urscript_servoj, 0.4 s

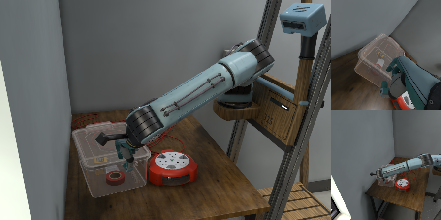R joints -74 63 -56 75 5 77 108, 765 288 860, 3 -15 -99, 20 -97 16, 18, tips 16 25 106, 17 71 107, 6 45 63, -10 42 56, -22 42 51. Torso joints 530. Camera 841 1134 1367, -22 -90 -37, -97 24 0
servoj([-1.2870, 1.1014, -0.9740, 1.3051, 0.0873, 1.3486, 1.8790])
rq_move(208)
set_thumb([0.016, 0.025, 0.106])
set_index([0.017, 0.071, 0.107])
set_middle([0.006, 0.045, 0.063])
set_ring([-0.010, 0.042, 0.056])
set_little([-0.022, 0.042, 0.051])
set_torso([0.530])

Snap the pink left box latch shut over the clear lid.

servoj([-1.3007, 1.0905, -0.9905, 1.3003, 0.0609, 1.3636, 1.8686])
rq_move(203)
set_thumb([0.017, 0.024, 0.106])
set_index([0.017, 0.072, 0.107])
set_middle([0.006, 0.044, 0.063])
set_ring([-0.011, 0.044, 0.055])
